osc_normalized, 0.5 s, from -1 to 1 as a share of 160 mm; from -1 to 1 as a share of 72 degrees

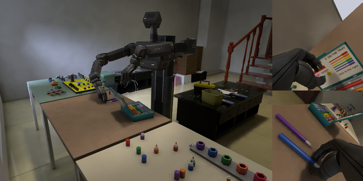R 541 -95 12, 0 0 -100, 17 99 0, 22, tips 13 23 104, 20 57 105, 5 57 105, -8 34 56, -18 33 50. L 580 198 218, 0 1 -100, -98 18 0, 19, tips 13 -24 104, 20 -55 106, 5 -55 105, -9 -34 56, -18 -32 50. Base. Camera 1335 954 517, -71 -64 -31, -67 74 0

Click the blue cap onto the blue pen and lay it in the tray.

[0.000, 0.000, 0.000, 0.000, 0.000, 0.000, 0.77, -0.001, 0.035, 0.001, 0.000, -0.042, 0.000, 0.000, -0.052, 0.000, 0.000, 0.000, 0.000, 0.000, 0.000, 0.000, 0.000, 0.000, 0.000, 0.000, 0.000, 0.000, 0.55, 0.000, 0.000, 0.000, 0.000, 0.000, 0.000, 0.000, 0.000, 0.000, 0.000, 0.000, 0.000, 0.000, 0.000, 0.000, 0.000, 0.000, 0.000]
